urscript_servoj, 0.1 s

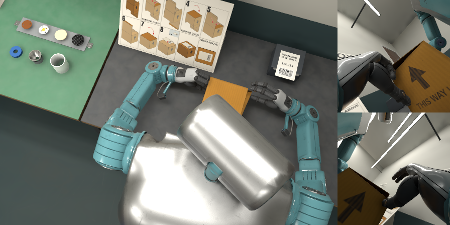R joints 24 19 -22 62 143 -83 -109, 437 -85 975, 9 97 -21, 2 21 98, 67, tips 14 6 124, 21 87 125, 4 87 125. L joints 23 16 -20 62 131 -80 -107, 436 66 935, 9 -93 -36, -3 36 -93, 31, tips 15 17 121, 20 -31 93, 6 -28 82. Torso joints 369. Base. Camera -89 53 2102, 30 10 -95, 32 -95 0
servoj([0.4240, 0.3310, -0.3795, 1.0833, 2.4918, -1.4544, -1.9028]) # right
rq_move(78) # right
set_thumb([0.014, 0.006, 0.124]) # right
set_index([0.021, 0.087, 0.125]) # right
set_middle([0.004, 0.087, 0.125]) # right
servoj([0.4077, 0.2845, -0.3413, 1.0829, 2.2786, -1.4016, -1.8755]) # left
rq_move(173) # left
set_thumb([0.015, 0.017, 0.121]) # left
set_index([0.020, -0.031, 0.093]) # left
set_middle([0.006, -0.028, 0.082]) # left
set_torso([0.369])
set_base([0.000, 0.000, 0.0000])

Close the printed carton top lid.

servoj([0.4332, 0.2971, -0.3852, 1.0468, 2.5000, -1.4751, -1.9221]) # right
rq_move(117) # right
set_thumb([0.018, 0.012, 0.124]) # right
set_index([0.021, 0.088, 0.125]) # right
servoj([0.4142, 0.2717, -0.3656, 1.0838, 2.2494, -1.3797, -1.8701]) # left
rq_move(165) # left
set_index([0.020, -0.031, 0.092]) # left
set_middle([0.008, -0.034, 0.089]) # left
set_base([0.000, 0.000, -0.0002])
